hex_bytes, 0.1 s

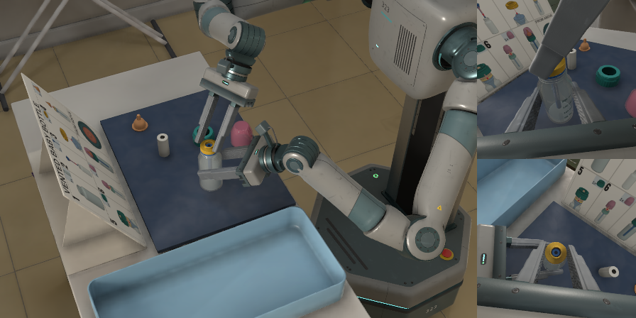R -82 1230 1210, -35 80 -48, -81 0 59, 42. L -84 1312 1211, -82 47 32, 36 0 93, 56. Base. Camera 1391, -1 73 68, 100 1 0

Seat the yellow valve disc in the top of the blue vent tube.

8338007B9800800800BE5800800800800800800A10800800800
